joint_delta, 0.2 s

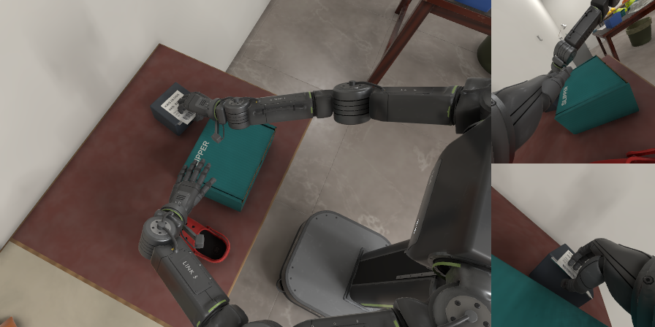R joints 55 3 -59 38 -9 -32 66, 752 -62 81, 43 0 -90, 90 1 43, 26, tips 12 19 105, 17 58 105, 3 58 105, -11 58 102, -23 61 92. L joints 68 40 -81 62 -46 60 106, 578 158 137, -8 -32 -94, -24 93 -29, 25, tips 47 -87 63, 22 -121 81, 4 -129 85, -15 -122 82, -33 -103 71. Torso joints 760. Base. Camera 405 340 966, 12 -36 -93, -89 -45 6

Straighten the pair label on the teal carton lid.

R495509500521502489497491t500505500i500495500m500495500r500495500l500495500 L500500500500500500500499t499500500i500500500m500500500r500500500l500500500 B500500500
